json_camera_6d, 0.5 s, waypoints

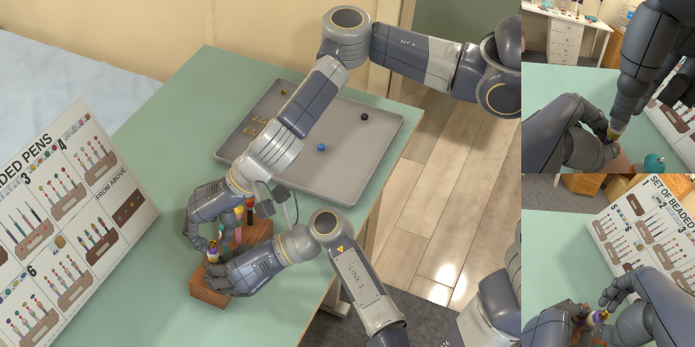R -85 122 1246, 1 71 70, -100 7 -6, 19, tips 15 29 125, 24 64 126, 7 64 125, -10 40 63, -22 40 57. L -88 169 1295, -68 9 73, 56 -58 59, 3, tips 16 -38 124, 21 -54 125, 5 -58 125, -13 -50 120, -27 -52 109. Base. Camera 1111, 0 -72 -70
{"right": {"position": [-0.085, 0.122, 1.246], "rotation": [0.095, 0.700, -0.708, -0.995, 0.074, -0.061], "gripper": 0.019, "thumb": [0.015, 0.029, 0.125], "index": [0.024, 0.064, 0.126], "middle": [0.007, 0.064, 0.125], "ring": [-0.010, 0.040, 0.063], "little": [-0.022, 0.040, 0.057]}, "left": {"position": [-0.088, 0.169, 1.295], "rotation": [-0.477, -0.809, -0.344, 0.556, -0.581, 0.594], "gripper": 0.003, "thumb": [0.016, -0.038, 0.124], "index": [0.021, -0.054, 0.125], "middle": [0.005, -0.058, 0.125], "ring": [-0.013, -0.050, 0.120], "little": [-0.027, -0.052, 0.109]}, "base": [0.000, 0.000, 0.000]}

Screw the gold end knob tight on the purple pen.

{"right": {"position": [-0.085, 0.121, 1.244], "rotation": [0.449, 0.623, -0.641, -0.894, 0.315, -0.320], "gripper": 0.020, "thumb": [0.015, 0.029, 0.124], "index": [0.023, 0.064, 0.126], "middle": [0.007, 0.064, 0.125], "ring": [-0.010, 0.040, 0.066], "little": [-0.021, 0.039, 0.059]}, "left": {"position": [-0.087, 0.169, 1.295], "rotation": [-0.477, -0.808, -0.347, 0.556, -0.583, 0.593], "gripper": 0.000, "thumb": [0.016, -0.054, 0.118], "index": [0.021, -0.048, 0.122], "middle": [0.005, -0.047, 0.120], "ring": [-0.012, -0.049, 0.120], "little": [-0.027, -0.053, 0.110]}, "base": [0.000, 0.000, 0.000]}
